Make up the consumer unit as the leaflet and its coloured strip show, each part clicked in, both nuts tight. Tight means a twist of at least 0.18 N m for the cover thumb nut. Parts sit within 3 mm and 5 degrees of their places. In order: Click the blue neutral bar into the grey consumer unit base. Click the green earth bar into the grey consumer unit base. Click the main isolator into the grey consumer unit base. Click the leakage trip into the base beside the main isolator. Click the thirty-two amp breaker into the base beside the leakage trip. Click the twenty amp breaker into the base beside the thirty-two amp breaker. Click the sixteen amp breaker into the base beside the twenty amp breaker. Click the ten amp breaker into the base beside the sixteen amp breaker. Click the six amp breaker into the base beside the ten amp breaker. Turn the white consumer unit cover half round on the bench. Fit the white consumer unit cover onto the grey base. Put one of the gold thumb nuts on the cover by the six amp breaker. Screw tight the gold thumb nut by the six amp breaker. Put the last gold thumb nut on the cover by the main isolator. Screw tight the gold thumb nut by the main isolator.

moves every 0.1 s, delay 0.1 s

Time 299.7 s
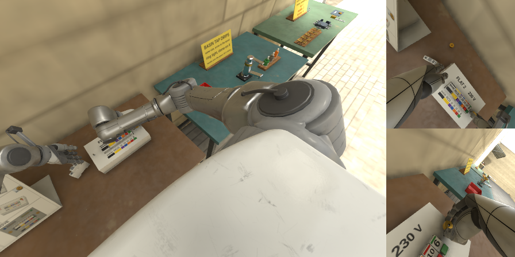C559 R426674360500600500564500577016t516535634i526567635m507566635r489547560e495605345 L390644320553545572553416514040t530396601i529345604m505334611r481344605e386618203 E457558

R500499501500513500500t504536483m499485493
R500499502501510500500t504536483i496480492m501490495
R500499502501506500500t504536484i496479492
R500499502500503500500t504535484m500491496
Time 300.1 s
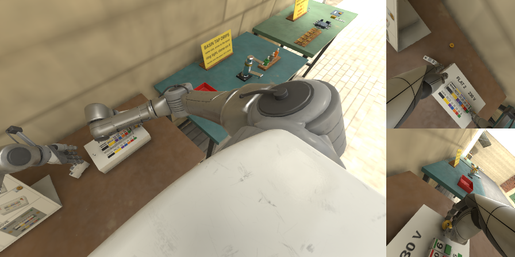C559 R426674360500600500575500566013t516535634i527568636m506561633r489547560e492606342 L390644320553545572553416514040t530396601i529345604m505334611r481344605e386618203 E457558

Rt504535484
Rt504534484i495480492m499492496
R501500500500500500500t503534485
Rt503534485
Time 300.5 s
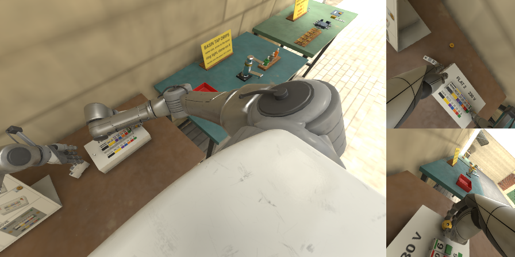C559 R426674360501600500576500565013t516535634i528568636m506561634r489547560e492606342 L390644320553545572553416514040t530396601i529345604m505334611r481344605e386618203 E457558

Rt503533485i495479492m500493497
Rt503533485
Rt503533485m500494497
R501500500500500500500t503533485
Rt503533485
Rt503533485i495478491
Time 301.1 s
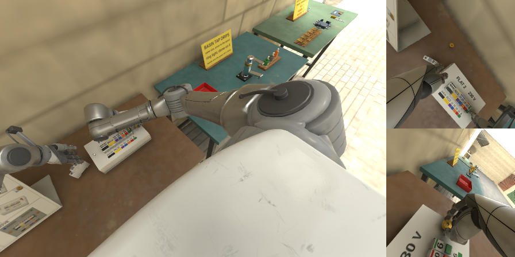C559 R426674359501600500575500566012t516536634i528569636m506561633r489547560e492606342 L390644320553545572553416514040t530396601i529345604m505334611r481344605e386618203 E457558

Rt503533485
R501499500t502521493i496487496m500497499 L501496500
R500499502500502501500t500504499i499498500m500499500 L501490500
R500499503t500499500i500501500m500501500 L501480500
R500499502 L502466500
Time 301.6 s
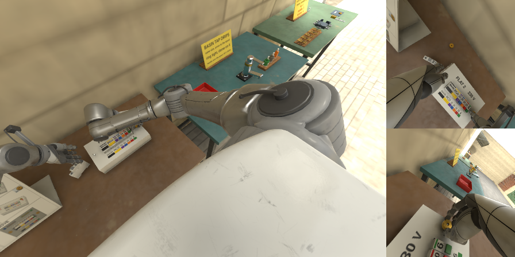C559 R426674359500600500576500565014t516535634i527569636m506561634r489547560e492606342 L390643320553545572553416514040t530396601i529345604m505334611r481344605e385617203 E457558

Rt500501499i500501499m500501499 L502455500
R500499501t500501500i500501500m500501500 L501449500e486482512
R500498501t500498499i500504500m500504500 L501447500e487481514
R500496501t499494499i499507500m501511501r500498504 L501449500
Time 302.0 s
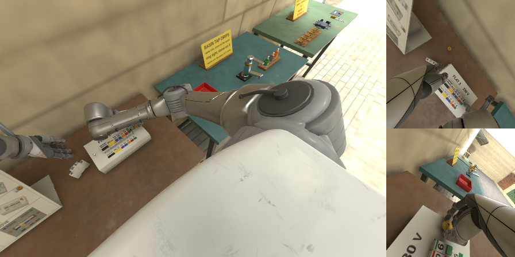C559 R426674360500600500577500564018t516532634i528570635m505563633r489547560e492606342 L390625320553545572553416514040t530396601i529345604m505334611r481344605e380610207 E457558

R501493500t498490499i498508500m501516501r500499505 L501456500
R502487499t499493500i498504500m501514501r500499506 L501468500
R505480499501498501500t500497501m501505501r500499506e506489514 L502481499
R512473500502493502500i500499500m500499501e515479527 L502491499
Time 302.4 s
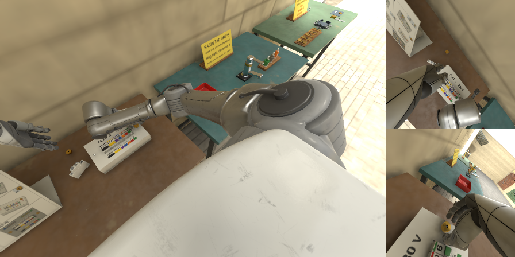C559 R426671360500600500577500564039t514524633i526578636m506579635r489545565e493605342 L390607320553545572553416514040t530396601i529345604m505334611r481344605e374602211 E457558

R521471500503487503500m500497500r500499504e528477534
R533473500504481505500t500501500m500498500r500499502e545481536
R542475500505476507500e558484534
R547475500505473508500e567481532
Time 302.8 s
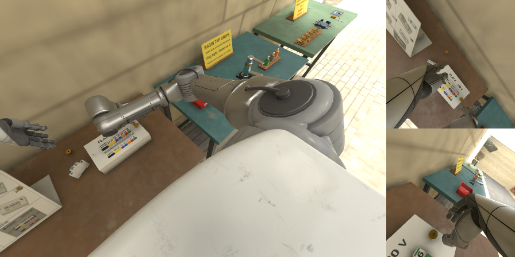C559 R434659360494600505564500577038t514523634i526578636m507578635r489544571e506597356 L390604320553545572553416514040t530396601i529345604m505334611r481344605e374601212 E457558

R548477499504472509500e571476527
R544479499503474508500e570473521
R537482499502477507500e562474514
R526487499501484505500
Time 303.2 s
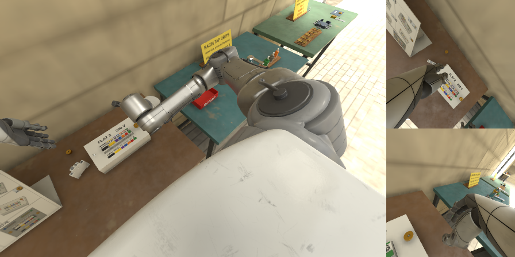C559 R452649361479598506529500596037t514524634i526577636m507577635r489544571e534587368 L390604320553545572553416514040t530396601i529345604m505334611r481344605e374601212 E457558

R516492499500490503500
R507496499
hold
hold
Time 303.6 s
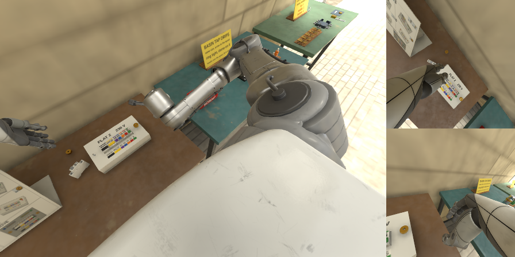C559 R459645360473596503512500599037t514524634i526577636m507577635r489544571e548581370 L390604320553545572553416514040t530396601i529345604m505334611r481344605e373601212 E457558

hold
B500501502
B502506511
B505513524
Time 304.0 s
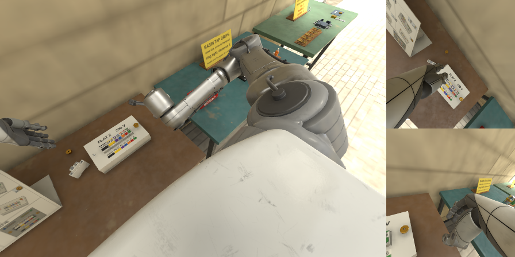C559 R459645360473596503512500599037t514524634i526577636m507577635r489544571e546581370 L390604320553545572553416514040t530396601i529345604m505334611r481344605e373601210 E457558

B507520538
B509527549
R498499497 B510533559
B511536567
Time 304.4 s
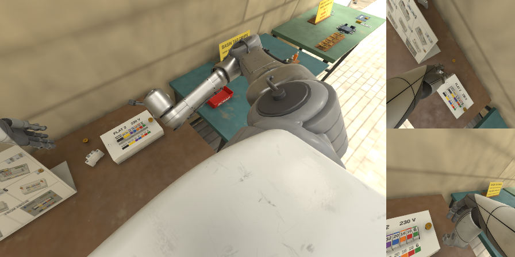C559 R459645360473596503512500599037t514524634i526577636m507577635r489544571e548581369 L390604320553545572553416514040t530396601i529345604m505334611r481344605e373601211 E457558

B512538572
B512539573
B512539572
B511537567
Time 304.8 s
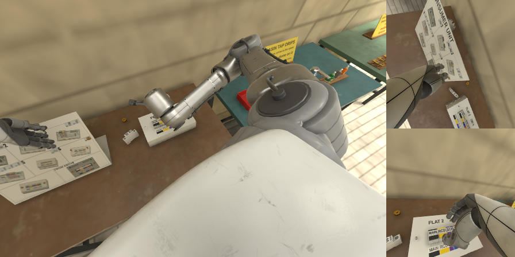C559 R460645360473596503512500599037t514524634i526577636m507577635r489544571e548581370 L390604320553545572553416514040t530396601i529345604m505334611r481344605e374601212 E457558

B510533560
B509527550
B507520538
B504513525
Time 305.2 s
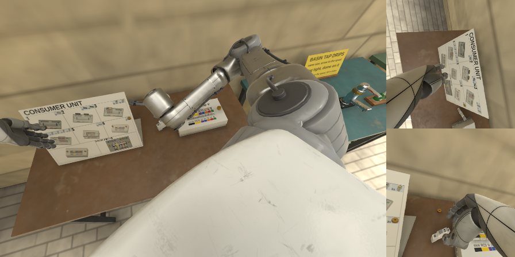C559 R460644361473596503512500599037t514524634i526577636m507577635r489544571e550581371 L391604320553545572552416513040t530396601i529345604m505334611r481344605e375601212 E457558

B502506511
hold
hold
hold
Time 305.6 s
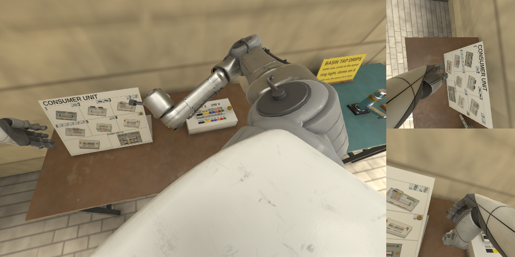C559 R460645361473596503512500599037t514524634i526577636m507577635r489544571e549581370 L390604320553545572553416514040t530396601i529345604m505334611r481344605e374601212 E457558

hold
hold
R501502505500497499500t500497500i500503500m500503500
R502506514500493498500t499494500i500506500m500507500
